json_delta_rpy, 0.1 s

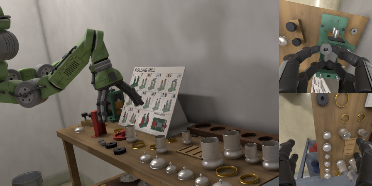R 380 -499 184, 14 -15 -98, 99 1 14, 126, tips 18 -74 147, 18 74 147, -18 74 147, -18 -74 147. L 623 176 174, 1 -10 -99, 99 15 0, 23, tips 20 20 145, 18 -19 146, -18 -6 146, -18 9 146. Base. Camera -134 -1593 430, 47 87 -16, 85 -50 -17

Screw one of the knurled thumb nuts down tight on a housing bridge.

{"left": {"grip": 0.33, "thumb": {"thumb_x": -0.5, "thumb_y": 3.1, "thumb_z": 0.5}, "index": {"index_x": 0.0, "index_y": -3.0, "index_z": 0.2}, "middle": {"middle_x": 0.0, "middle_y": -7.5, "middle_z": 0.2}, "ring": {"ring_x": 0.0, "ring_y": 6.0, "ring_z": 0.2}}}
